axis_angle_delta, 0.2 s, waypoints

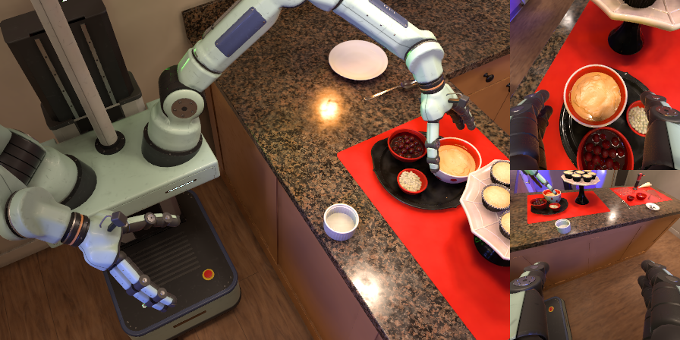R 512 19 1169, 35 67 -66, 90 -43 4, 152, tips 0 -92 177, 15 90 178, -15 90 178. L 478 813 1025, 48 21 -85, 40 -92 0, 152, tips 0 91 177, 15 -89 178, -15 -89 178. Camera 978 26 2047, -54 23 -81, 45 89 -4

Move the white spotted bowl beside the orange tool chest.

right position: 0.0 0.0 0.0
left position: 0.7 0.3 -2.0; rotation: 0.13 -0.05 -0.99 0.5; gripper: 15.2; thumb: 0.0 -0.1 0.0; index: 0.0 0.1 0.0; middle: 0.0 0.1 0.0
